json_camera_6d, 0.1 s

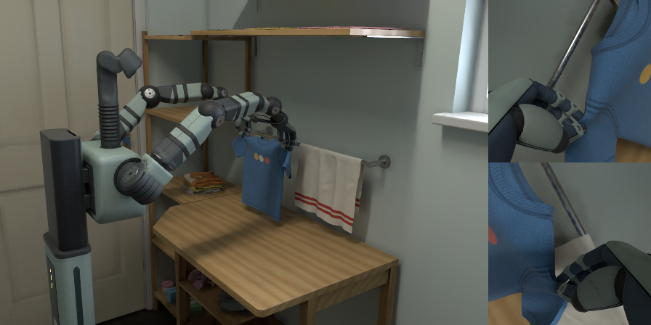R 156 -53 1797, 4 97 26, 62 -23 75, 0, tips 13 39 102, 17 49 105, 3 47 105, -11 43 102. L -1 -115 2013, 2 96 28, -96 10 -27, 0, tips 14 -35 102, 19 -47 105, 3 -46 104, -11 -42 102. Base. Camera 726, 1 -97 -25
{"right": {"position": [0.156, -0.053, 1.797], "rotation": [-0.781, -0.131, 0.610, 0.623, -0.226, 0.749], "gripper": 0.000, "thumb": [0.013, 0.039, 0.102], "index": [0.017, 0.049, 0.105], "middle": [0.003, 0.047, 0.105], "ring": [-0.011, 0.043, 0.102]}, "left": {"position": [-0.001, -0.115, 2.013], "rotation": [0.291, 0.263, -0.920, -0.957, 0.103, -0.273], "gripper": 0.000, "thumb": [0.014, -0.035, 0.102], "index": [0.019, -0.047, 0.105], "middle": [0.003, -0.046, 0.104], "ring": [-0.011, -0.042, 0.102]}, "base": [0.000, 0.000, 0.000]}

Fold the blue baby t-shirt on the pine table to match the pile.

{"right": {"position": [0.162, -0.051, 1.801], "rotation": [-0.808, -0.117, 0.578, 0.586, -0.259, 0.768], "gripper": 0.000, "thumb": [0.015, 0.051, 0.096], "index": [0.016, 0.037, 0.100], "middle": [0.004, 0.042, 0.103], "ring": [-0.011, 0.043, 0.102]}, "left": {"position": [0.004, -0.113, 2.017], "rotation": [0.253, 0.274, -0.928, -0.967, 0.108, -0.232], "gripper": 0.000, "thumb": [0.015, -0.049, 0.096], "index": [0.017, -0.035, 0.100], "middle": [0.004, -0.042, 0.102], "ring": [-0.011, -0.041, 0.102]}, "base": [0.000, 0.000, 0.000]}
